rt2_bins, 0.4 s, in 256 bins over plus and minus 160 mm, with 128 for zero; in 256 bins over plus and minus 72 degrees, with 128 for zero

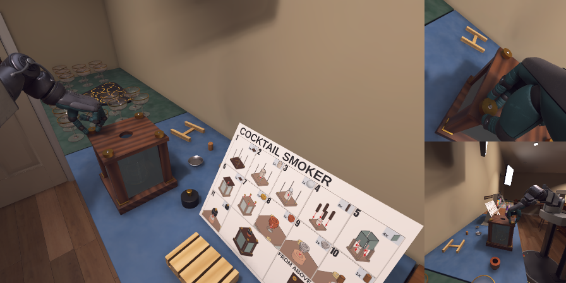R 645 392 1079, 1 0 -100, 95 -32 1, 18, tips 14 27 122, 22 62 123, 5 59 122, -8 29 64, -17 31 56. Base. Camera 366 -294 1457, 65 52 -56, 61 -79 -2

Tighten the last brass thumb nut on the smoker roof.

0 127 127 127 128 128 129 247 128 128 128 129 129 129 128 129 129 128 128 128 128 128 128 128 128 128
